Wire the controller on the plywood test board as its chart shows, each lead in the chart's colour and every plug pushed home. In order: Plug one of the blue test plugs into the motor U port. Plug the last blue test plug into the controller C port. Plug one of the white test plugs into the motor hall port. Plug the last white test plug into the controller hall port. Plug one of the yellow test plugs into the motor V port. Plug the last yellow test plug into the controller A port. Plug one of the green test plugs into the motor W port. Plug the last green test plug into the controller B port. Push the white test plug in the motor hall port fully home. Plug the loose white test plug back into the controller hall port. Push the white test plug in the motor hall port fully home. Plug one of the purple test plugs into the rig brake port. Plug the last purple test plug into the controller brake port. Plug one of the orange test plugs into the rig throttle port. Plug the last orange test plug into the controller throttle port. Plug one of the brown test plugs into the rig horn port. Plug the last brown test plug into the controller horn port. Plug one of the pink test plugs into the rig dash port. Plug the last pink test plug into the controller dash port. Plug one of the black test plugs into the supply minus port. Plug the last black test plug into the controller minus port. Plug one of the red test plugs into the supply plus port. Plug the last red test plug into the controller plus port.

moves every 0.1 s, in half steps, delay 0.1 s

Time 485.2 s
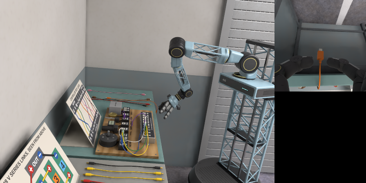C519 R567715764426567493506495400029t500472658i530624657m500525661r470624658e579573717

hold
hold
hold
hold
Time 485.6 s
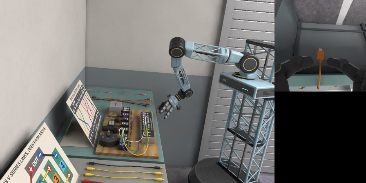C519 R567715764426567493506495400030t500472658i530625657m500525661r470624657e579573717

R511490501
R524478504
R528474511503492495500
R520476520506482490500
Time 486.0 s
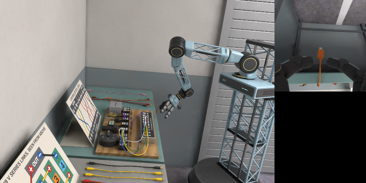C519 R570712765426567493505495400030t500472658i530625657m500525661r470625657e579571718

R512478524507478486500
R507480525507478486500
R504486522507480488500
R502490516506486490500
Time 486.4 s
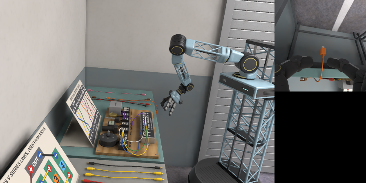C519 R573708769434573486520499402030t500472658i530625657m500525661r470625657e579568717

R502494508502492493500
hold
R500500500500500500500
hold
